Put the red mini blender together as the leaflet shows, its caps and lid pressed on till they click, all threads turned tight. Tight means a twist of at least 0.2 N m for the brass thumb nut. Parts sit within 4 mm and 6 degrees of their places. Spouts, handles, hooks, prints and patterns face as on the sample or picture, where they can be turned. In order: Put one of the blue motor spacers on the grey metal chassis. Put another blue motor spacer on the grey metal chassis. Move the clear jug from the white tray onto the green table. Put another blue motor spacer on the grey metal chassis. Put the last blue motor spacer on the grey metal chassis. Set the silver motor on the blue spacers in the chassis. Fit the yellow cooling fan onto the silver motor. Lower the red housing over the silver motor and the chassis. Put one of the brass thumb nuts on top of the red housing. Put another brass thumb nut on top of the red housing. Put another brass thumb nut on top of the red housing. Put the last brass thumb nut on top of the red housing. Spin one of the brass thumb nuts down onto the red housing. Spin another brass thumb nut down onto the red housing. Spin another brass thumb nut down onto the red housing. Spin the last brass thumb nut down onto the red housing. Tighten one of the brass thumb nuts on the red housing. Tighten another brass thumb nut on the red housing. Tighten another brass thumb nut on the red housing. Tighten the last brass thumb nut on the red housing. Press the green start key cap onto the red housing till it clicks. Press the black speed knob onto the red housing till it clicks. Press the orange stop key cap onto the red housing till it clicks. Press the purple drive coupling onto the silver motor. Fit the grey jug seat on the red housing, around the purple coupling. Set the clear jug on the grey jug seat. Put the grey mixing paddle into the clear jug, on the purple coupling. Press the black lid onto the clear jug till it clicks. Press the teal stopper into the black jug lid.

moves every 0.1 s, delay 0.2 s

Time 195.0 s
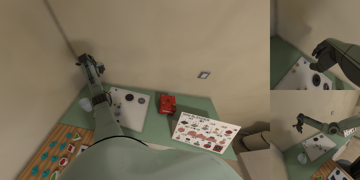C549 R414643424501600500516500599031t520531649i531581650m508581650r487549579e452613322 E471549

R501512500e500512500
R500515500e500516501
R500517500e500518501
R500521500e500520500
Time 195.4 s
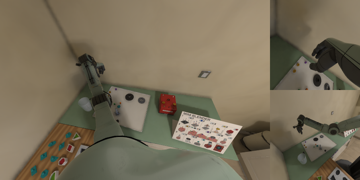C549 R414644424501600500516500599031t520531649i531581650m508581650r487549579e452613322 E471549

R500524500e500521499
R500523500e500521499
R500521500e500520500
R500520500e500520500
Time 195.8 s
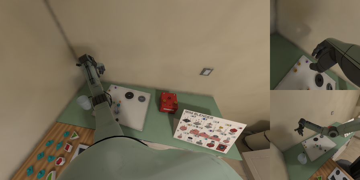C549 R414645424501600500516500599031t520531649i531581650m508581650r487549579e452613321 E471549

R500519500e500520500
R500520500e500520500
R500519500e500519500
R500518500e500519500
